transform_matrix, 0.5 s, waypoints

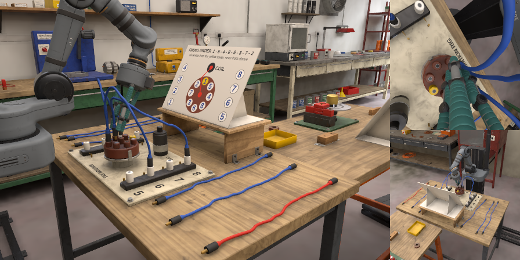R 365 -22 159, -43 -9 -90, -88 -18 44, 20. Base. Camera -46 -970 446, 58 76 -29, 79 -61 -1
matrix: 0.205 -0.880 -0.428 0.365 -0.979 -0.184 -0.091 -0.022 0.002 0.438 -0.899 0.159; gripper: 0.020
base: 0.000 0.000 0.000

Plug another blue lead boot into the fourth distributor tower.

matrix: 0.206 -0.881 -0.427 0.367 -0.979 -0.184 -0.091 -0.020 0.001 0.437 -0.900 0.145; gripper: 0.000
